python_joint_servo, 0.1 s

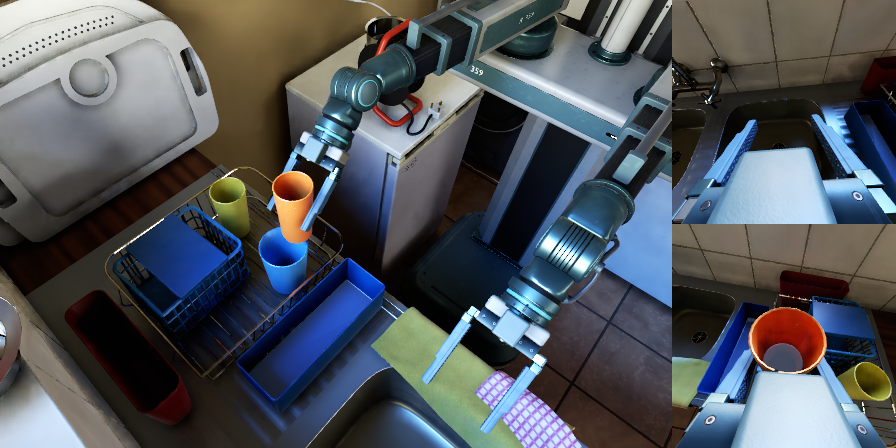R joints 8 51 54 17 -40 -23, 738 -218 1105, 78 9 -62, 11 -99 0, 63. L joints 0 56 104 0 -34 0, 808 170 1119, 83 0 -56, 0 -100 0, 80. Torso joints 764. Camera 1053 168 1740, -45 -40 -80, -67 74 1
right.servo_j([0.137, 0.051, 0.054, 0.303, -0.703, -0.394])
right.gripper.move(0.063)
left.servo_j([0.000, 0.056, 0.104, 0.001, -0.595, -0.005])
left.gripper.move(0.080)
torso.move(0.764)

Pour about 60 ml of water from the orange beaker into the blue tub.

right.servo_j([0.254, 0.047, 0.050, 0.475, -0.770, -0.626])
right.gripper.move(0.054)
left.servo_j([0.000, 0.056, 0.104, 0.000, -0.595, -0.003])
